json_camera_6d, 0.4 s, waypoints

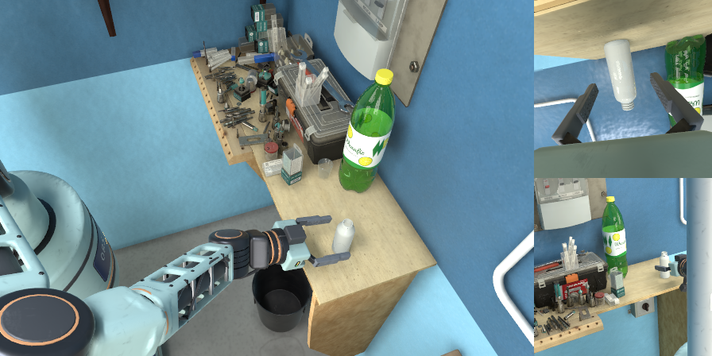R 140 123 841, 91 -7 42, -32 -74 58, 80. Camera 798, 0 -62 -79
{"arm": {"position": [0.140, 0.123, 0.841], "rotation": [-0.269, 0.664, 0.697, -0.323, -0.744, 0.584], "gripper": 0.080}}

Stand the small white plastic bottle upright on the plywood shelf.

{"arm": {"position": [0.072, 0.119, 0.799], "rotation": [-0.268, 0.664, 0.698, -0.324, -0.744, 0.584], "gripper": 0.080}}
